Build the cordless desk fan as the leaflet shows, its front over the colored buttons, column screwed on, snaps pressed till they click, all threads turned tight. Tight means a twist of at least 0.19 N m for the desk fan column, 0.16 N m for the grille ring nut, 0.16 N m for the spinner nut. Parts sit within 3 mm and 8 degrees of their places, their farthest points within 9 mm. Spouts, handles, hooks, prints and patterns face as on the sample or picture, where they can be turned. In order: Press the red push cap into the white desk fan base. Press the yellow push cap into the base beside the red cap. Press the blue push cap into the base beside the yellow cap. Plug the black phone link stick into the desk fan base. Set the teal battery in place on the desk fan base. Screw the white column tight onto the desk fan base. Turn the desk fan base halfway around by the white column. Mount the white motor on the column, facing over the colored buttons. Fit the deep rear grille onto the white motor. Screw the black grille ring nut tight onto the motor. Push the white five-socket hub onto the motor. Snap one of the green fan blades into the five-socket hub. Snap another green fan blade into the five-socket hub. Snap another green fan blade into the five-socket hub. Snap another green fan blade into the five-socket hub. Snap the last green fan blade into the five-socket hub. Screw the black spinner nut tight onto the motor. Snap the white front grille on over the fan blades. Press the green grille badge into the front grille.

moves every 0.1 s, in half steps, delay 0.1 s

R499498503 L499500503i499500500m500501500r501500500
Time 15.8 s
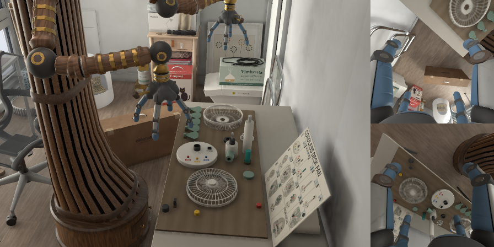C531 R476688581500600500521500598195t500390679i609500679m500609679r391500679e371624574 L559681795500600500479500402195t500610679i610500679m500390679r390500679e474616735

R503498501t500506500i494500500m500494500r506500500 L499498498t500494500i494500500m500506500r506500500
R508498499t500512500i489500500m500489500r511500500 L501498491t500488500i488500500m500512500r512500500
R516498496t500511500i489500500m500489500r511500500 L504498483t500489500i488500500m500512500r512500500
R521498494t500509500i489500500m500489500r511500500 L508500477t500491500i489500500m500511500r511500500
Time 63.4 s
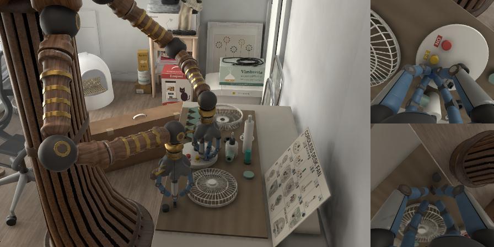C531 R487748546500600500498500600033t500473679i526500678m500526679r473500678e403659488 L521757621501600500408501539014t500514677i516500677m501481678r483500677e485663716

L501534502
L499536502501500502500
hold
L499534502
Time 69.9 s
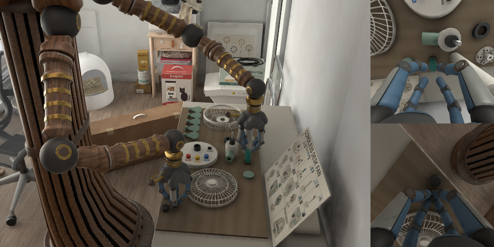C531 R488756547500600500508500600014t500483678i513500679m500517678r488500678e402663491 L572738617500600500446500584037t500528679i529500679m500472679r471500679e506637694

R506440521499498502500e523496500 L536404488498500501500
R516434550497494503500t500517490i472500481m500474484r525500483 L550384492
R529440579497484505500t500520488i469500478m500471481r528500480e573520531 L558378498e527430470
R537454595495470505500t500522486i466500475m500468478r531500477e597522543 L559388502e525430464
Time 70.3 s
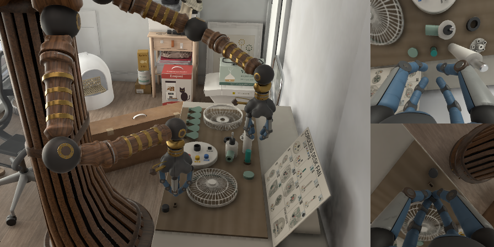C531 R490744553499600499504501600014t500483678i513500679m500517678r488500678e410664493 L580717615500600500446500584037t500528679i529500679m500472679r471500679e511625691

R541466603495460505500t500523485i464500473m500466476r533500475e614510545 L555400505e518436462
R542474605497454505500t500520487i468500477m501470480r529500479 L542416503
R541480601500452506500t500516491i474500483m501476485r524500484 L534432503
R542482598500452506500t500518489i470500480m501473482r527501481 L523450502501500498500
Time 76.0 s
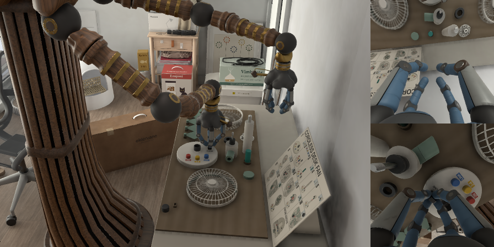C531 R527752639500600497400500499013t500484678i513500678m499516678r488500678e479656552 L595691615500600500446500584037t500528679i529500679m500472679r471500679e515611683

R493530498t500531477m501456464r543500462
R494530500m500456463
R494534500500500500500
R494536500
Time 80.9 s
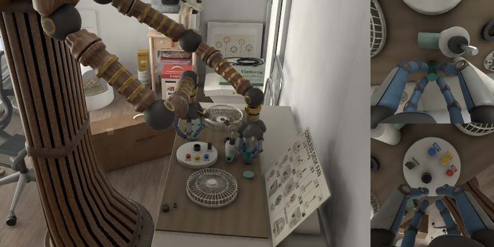C531 R502742641500600498400500499032t500474679i526500679m500526678r474500679e474659543 L570752618500600500446500584037t500528679i529500679m500472679r471500679e503643689

hold
Lt500498500i497500500m500502500r503500500
Lt500496500i495500500m500505500r505500500
Lt500496500i495500500r505500500
Lt500496500i494500500m500505500r505500500
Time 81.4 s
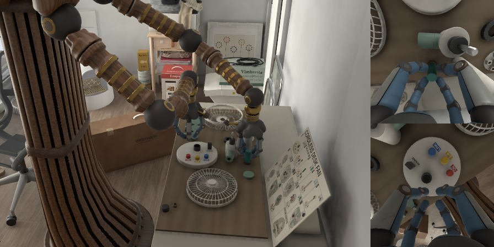C531 R502742641500600498400500499032t500474679i526500679m500526678r474500679e474659543 L570752619500600500446500584031t500525679i525500679m500475679r475500679e503643690

Lt500496500i494500500m500505500r505500500
Lt500496500i494500500m500505500r505500500
Lt500496501i494500500m500505500r506500500
Lt500497498i493500496m500506497r507500496
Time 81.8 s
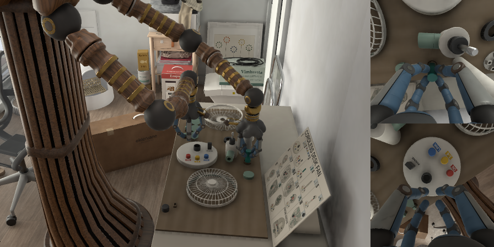C531 R502742641500600498400500499032t500474679i526500679m500526678r474500679e474659543 L570752619500600500446500584024t500522679i521500680m500479679r478500680e503643690

Lt500488493i479500488m500519489r520500488
Lt500479486i468500477m500531479r532500478
R498498499 Lt500477485i465500475m500533476r535500475
R492498494 L498488501m500533477r534500476
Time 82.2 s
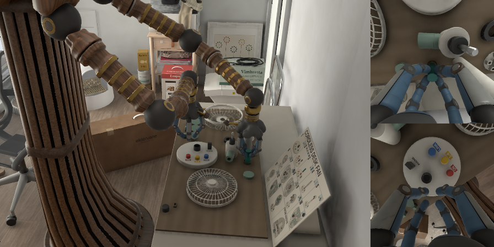C531 R502742641500600498400500499032t500474679i526500679m500526678r474500679e474659543 L570752619500600500446500584019t500520678i519500679m500481678r480500679e503643690

R483498484 L496476501
R469496465 L494454500m500532478e512480513
R455494444 L487434499e516474527
R441494425 L463420500e512476549
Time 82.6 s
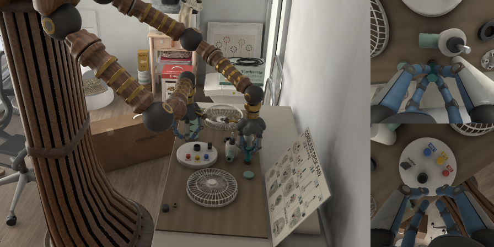C531 R497742636500600498400500499032t500474679i526500679m500526678r474500679e470659535 L570745619500600500446500584019t500520678i519500679m500481678r481500678e505640695

R432494413 L432418501e505484563
R429494412 L405428510e495494572
R430494414 L388442523e486504577
R437494422 L375458537e475514582
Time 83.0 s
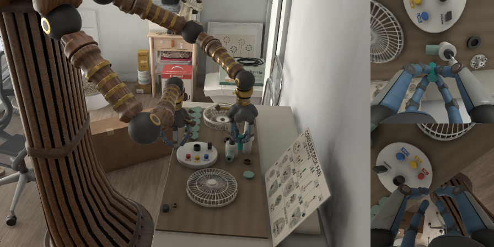C531 R481740615501600499400501499032t500474679i526500679m500526678r474500679e459658515 L551728621501600500446501584019t500520678i519500679m500481678r481500678e504638713

R449496436 L368472548501498504500e468520584
R463498456 L368492556e460524580
R478498473 L372514561e453530576
R490498488 L392536551e452532559
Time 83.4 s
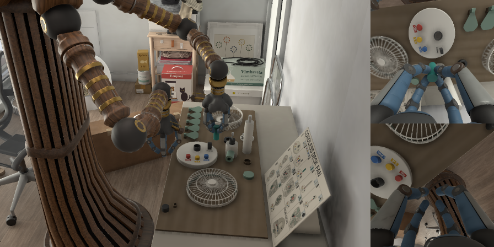C531 R473739605501600498400501499032t500474679i526500679m500526678r474500679e452654505 L526725630501600500445501583019t500520678i519500679m500481678r481500678e494644732

L422556534e460534534
R500500500 L455554519501500502500i465499476m499532478r533501477e475526513
L481538507
L496518501
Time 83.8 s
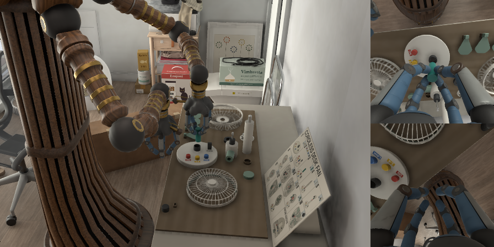C531 R473739604500600498400500499032t500474679i526500679m500526678r474500679e452654505 L512735637501600500445500584019t500520678i519500679m500481678r481500678e488649737

hold
hold
hold
hold
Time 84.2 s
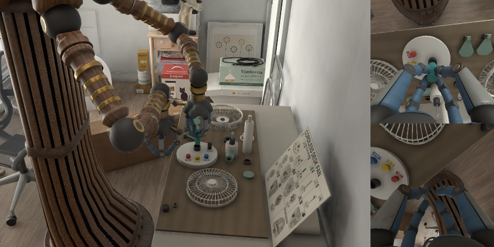C531 R473739604500600498400500499032t500474679i526500679m500526678r474500679e452654505 L512737637500600500445500584019t500520678i519500679m500481678r481500678e488650737

hold
L498498501
hold
R498500501
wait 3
L498504501
L499512502
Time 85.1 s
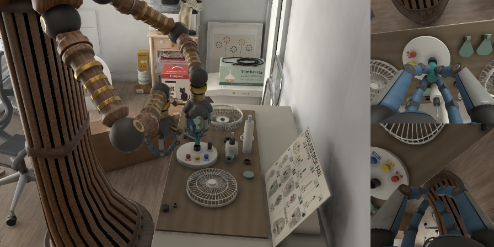C531 R473740604500600498400500499032t500474679i526500679m500526678r474500679e452654505 L512737637500600500445500584019t500520678i519500679m500481678r481500678e488650737

L497518503499500502500
L497520503
L499514502
L498508501
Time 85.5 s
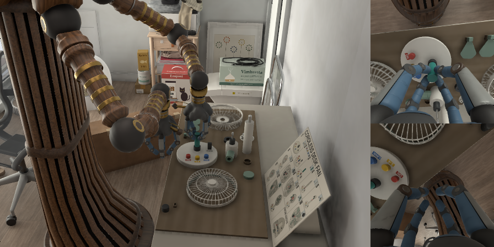C531 R473740604500600498400500499032t500474679i526500679m500526678r474500679e452654505 L512741637499600500445500584019t500520678i519500679m500481678r481500678e487651737

hold
hold
L498498501
Li465499475r533502477
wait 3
L498500501
hold
